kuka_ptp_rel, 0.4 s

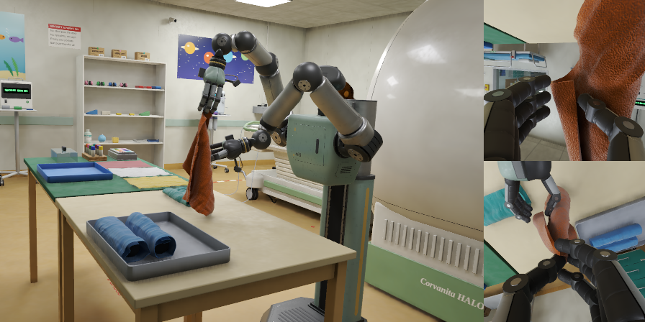R joints 153 -9 -140 59 -72 70 71, 591 -31 1191, 23 0 -97, 25 97 6, 0, tips 0 -8 144, 23 -2 143, 0 10 149, -23 -4 144. L joints 133 -1 -116 123 -66 -46 109, 569 -84 1006, 90 -29 -32, 31 95 1, 34, tips 0 27 145, 23 -26 146, 0 -25 147, -23 -25 146. Torso joints 574. Base. Camera 1292 1311 1233, -53 -83 -15, -84 53 5

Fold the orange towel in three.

L: PTP_REL {A1 0.48, A2 0.69, A3 0.54, A4 -0.05, A5 0.26, A6 0.72, A7 -0.91}
L: GRIP(34.4)
